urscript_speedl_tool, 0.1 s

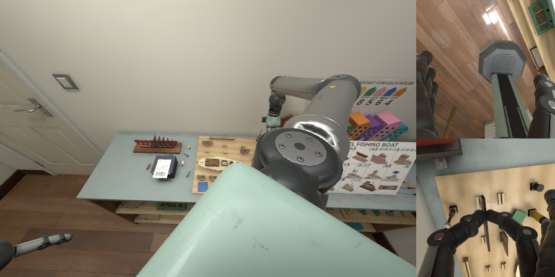R 377 630 577, 11 98 -17, -7 -16 -98, 0, tips 0 -8 144, 23 80 144, 0 6 146, -23 84 142. L -435 463 -13, 0 100 0, 63 0 78, 126, tips 0 76 145, 23 -74 147, 0 -74 147, -23 -74 147. Base. Head -51 49. Camera 766, 0 75 66, 100 0 0

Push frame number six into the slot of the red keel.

speedl(in_tool([0.007, 0.007, -0.047, 0.00, 0.00, 0.00]), a=5) # right
rq_move(255) # right
set_thumb([0.000, 0.000, 0.000]) # right
set_index([0.000, 0.000, 0.000]) # right
set_middle([0.000, 0.000, 0.000]) # right
set_ring([0.000, 0.000, 0.000]) # right
speedl(in_tool([0.000, 0.000, 0.000, 0.00, 0.00, 0.00]), a=5) # left
rq_move(0) # left
set_thumb([0.000, 0.000, 0.000]) # left
set_index([0.000, 0.000, 0.000]) # left
set_middle([0.000, 0.000, 0.000]) # left
set_ring([0.000, 0.000, 0.000]) # left
set_base([0.000, 0.000, 0.00])
set_head([0.00, 0.00])
